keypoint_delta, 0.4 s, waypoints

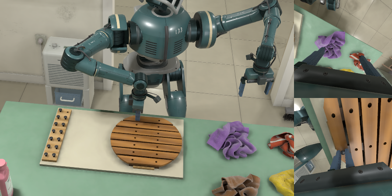R 46 1383 1455, 0 100 0, -7 0 -100, 14. L 544 1200 1450, 0 100 0, 98 0 18, 110. Base. Camera 2218, 4 66 75, 100 -6 0

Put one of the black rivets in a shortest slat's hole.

R500500500501500511499500489 L500500500 B500500500
